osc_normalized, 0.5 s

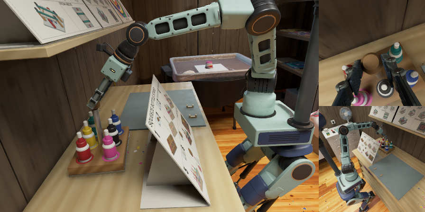R 684 184 1075, 64 -7 -77, -10 -99 0, 40. Base. Camera 429 877 1342, 4 -92 -40, -100 -2 -7

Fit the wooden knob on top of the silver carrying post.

[-0.001, -0.001, -0.129, 0.000, 0.000, 0.000, 0.56, 0.000, 0.000, 0.000]
